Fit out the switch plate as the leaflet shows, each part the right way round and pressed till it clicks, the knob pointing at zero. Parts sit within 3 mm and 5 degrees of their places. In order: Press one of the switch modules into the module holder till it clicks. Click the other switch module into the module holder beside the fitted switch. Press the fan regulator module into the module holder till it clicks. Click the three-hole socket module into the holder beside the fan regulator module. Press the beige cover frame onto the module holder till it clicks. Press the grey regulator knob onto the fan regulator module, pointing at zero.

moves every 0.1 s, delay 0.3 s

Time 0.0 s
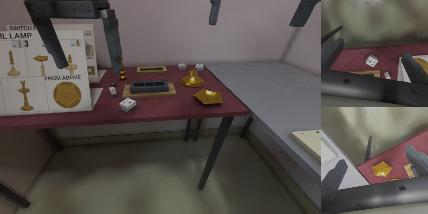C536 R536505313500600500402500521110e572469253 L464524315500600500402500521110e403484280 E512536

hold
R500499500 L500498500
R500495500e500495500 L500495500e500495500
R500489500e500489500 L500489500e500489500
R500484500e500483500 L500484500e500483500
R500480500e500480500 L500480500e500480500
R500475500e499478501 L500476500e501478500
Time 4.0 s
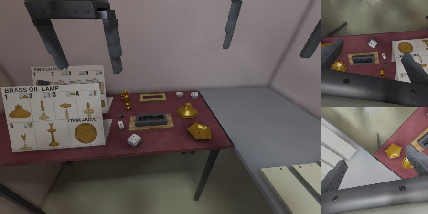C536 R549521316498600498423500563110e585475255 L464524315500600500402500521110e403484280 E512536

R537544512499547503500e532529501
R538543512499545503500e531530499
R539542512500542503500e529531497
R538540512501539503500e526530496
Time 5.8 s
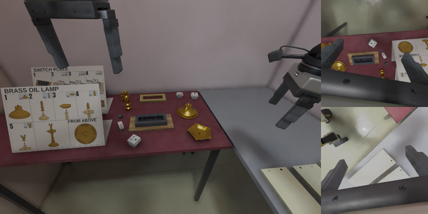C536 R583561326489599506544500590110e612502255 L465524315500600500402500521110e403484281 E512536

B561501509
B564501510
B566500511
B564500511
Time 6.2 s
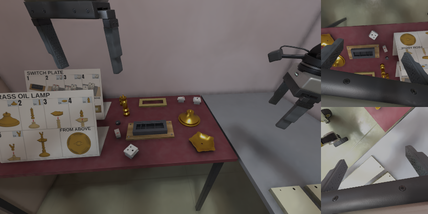C536 R583561326488599506544500590110e612502259 L464524315500600500402500521110e404484283 E512536

B561500510
B554501508
B546501507
B535500506
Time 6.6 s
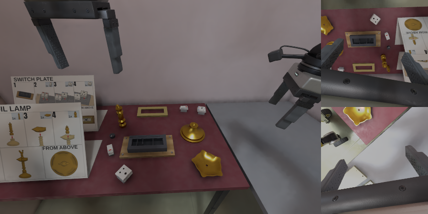C536 R583561326488599506544500590110e612502258 L464524315500600500402500521110e404484283 E512536

B524500504
B512500502
B503500505
B499500515
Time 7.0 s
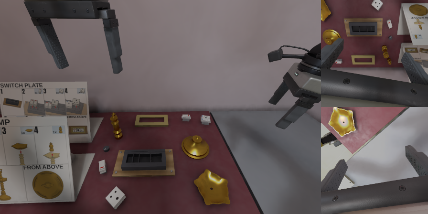C536 R583561326488599505544500590110e612502255 L464524315500600500402500521110e403484280 E512536

B499500529
R499500501 B500500544
L498501501 B501500555
R499500501 B501500564
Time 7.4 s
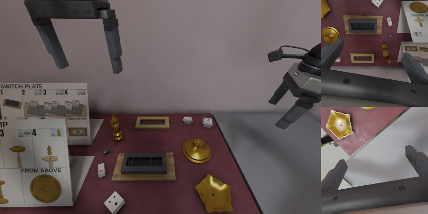C536 R583561326488599506544500590110e611502257 L464524315500600500402500521110e402484279 E512536

B500500571
R499500500 B500500575
B500500576
B500500573
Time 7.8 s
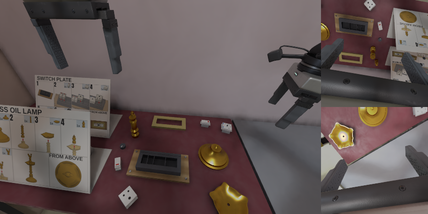C536 R583561327488599506544500590110e611502258 L464524315500600500402500521110e401484277 E512536

B500500568
B500500561
B500500551
R501500500 B500500539
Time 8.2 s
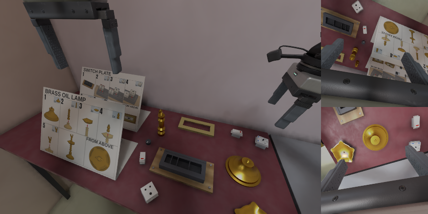C536 R583561327489599505544500590110e612502255 L464524315500600500402500521110e403484280 E512536

B500500525
L501499500 B500500512
R502500499 L502499500
hold
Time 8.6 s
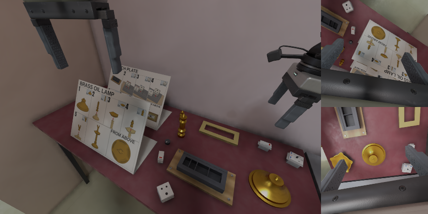C536 R583561327489599505544500590110e612502256 L464524315500600500402500521110e403484279 E512536

hold
hold
hold
R509509503500506500500e505510500
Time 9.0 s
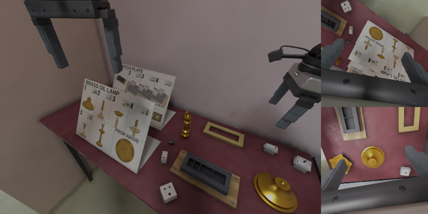C536 R583561326488599506544500590110e612502255 L465524315500600500402500521110e403484280 E512536

R520519507501514501500e509517500
R531531511501526502500
R536537514502535502460e510523499
R538541516502541502460
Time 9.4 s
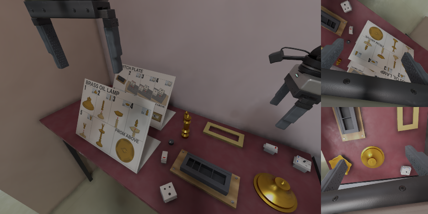C536 R587565328489599507552500585110e614505255 L465524315500600500402500521110e403484280 E512536

R538542518503545502470e506524503
R537542519504547501500e503522506
R536542519504548500500
R535543520504547499500
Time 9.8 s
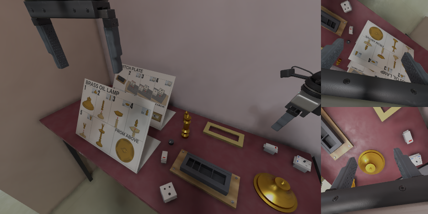C536 R605584335493598517594501535068e617515255 L465524315500600500402500521110e403484280 E512536

R535543521504546499500e491525520
R534544521504543499500
R531543519503538499500
R523535515502527498500
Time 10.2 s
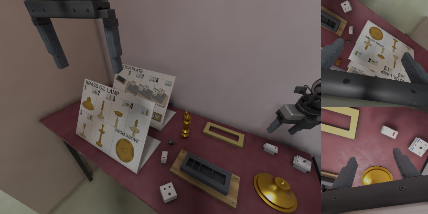C536 R618600343506597522597500475068e615524262 L465524315500600500402500521110e403484280 E512536

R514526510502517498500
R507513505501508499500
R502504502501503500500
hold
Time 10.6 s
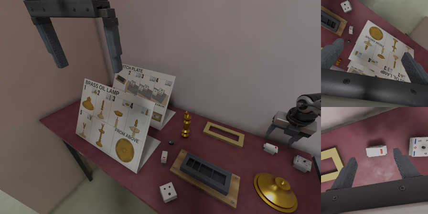C536 R629615348516597520578500438068e608535271 L465524315500600500402500521110e403484280 E512536

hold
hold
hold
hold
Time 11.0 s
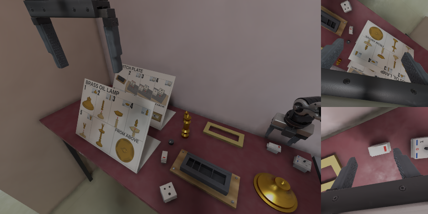C536 R629616349516597520576500435068e607536272 L465523315500600500402500521110e403484280 E512536

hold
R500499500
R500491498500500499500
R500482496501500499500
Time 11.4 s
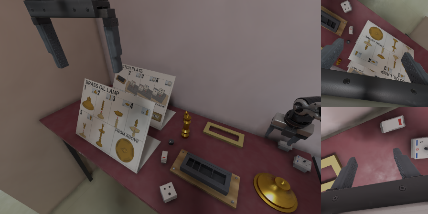C536 R629616349517597520576500436068e607536272 L465524315500600500402500521110e403484280 E512536

R502471497502500498500
R504467499503500498500
R505471503502500498500
R504481505
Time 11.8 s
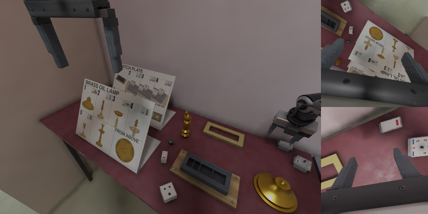C536 R629609348518596522576500436068e610531269 L465524315500600500402500521110e403484280 E512536

R502490505
hold
hold
hold
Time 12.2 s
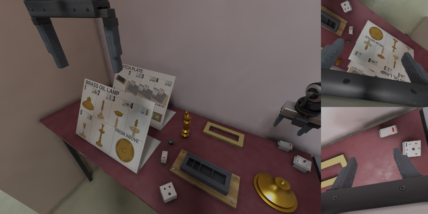C536 R631600349520595523576500436068e611527268 L465524315500600500402500521110e403484280 E512536

R504512498504499497500
R511524497507497495500e511512488
R522531500510496492500
R530529506512496491500
R530524506509497493500
